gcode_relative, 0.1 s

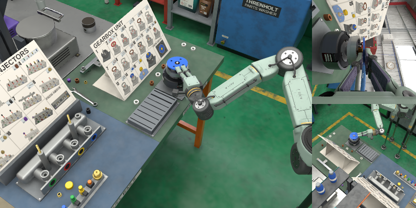R 823 -167 146, 75 -66 -8, 6 -6 100, 5. Base. Camera 371 761 1143, 34 -54 -77, -85 -52 -1

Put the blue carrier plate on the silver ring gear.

G91 G1 X0.7 Y0.0 Z-1.3 A0.0 B0.0 C0.0 S0.2
